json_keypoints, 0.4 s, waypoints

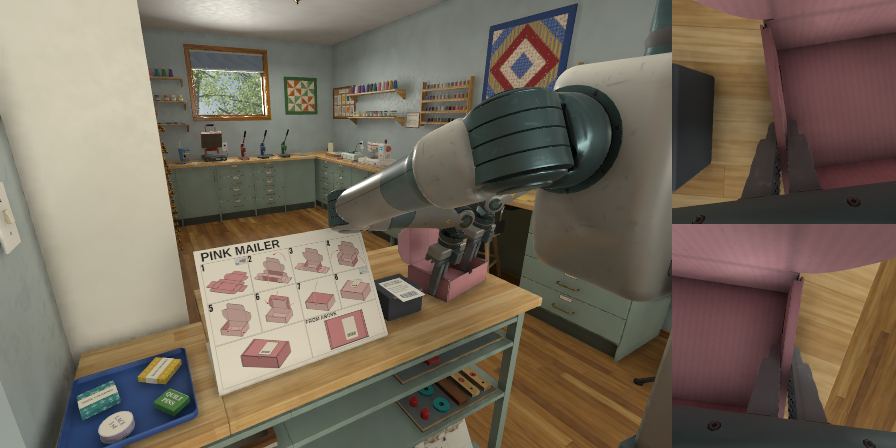R 621 -233 26, 20 7 -98, 31 -95 0, 9. L 529 -26 24, 20 7 -98, 32 -95 0, 8. Base. Camera -245 599 544, 89 -34 -30, -37 -93 -1
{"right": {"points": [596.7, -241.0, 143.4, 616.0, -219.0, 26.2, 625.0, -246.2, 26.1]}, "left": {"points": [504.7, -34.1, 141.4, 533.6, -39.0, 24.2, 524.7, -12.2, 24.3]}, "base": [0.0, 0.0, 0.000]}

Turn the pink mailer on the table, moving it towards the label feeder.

{"right": {"points": [598.0, -241.1, 142.4, 614.7, -214.2, 25.0, 626.8, -251.0, 24.7]}, "left": {"points": [505.8, -34.2, 141.8, 535.9, -46.1, 24.2, 522.3, -5.1, 24.5]}, "base": [0.0, -0.1, 0.000]}
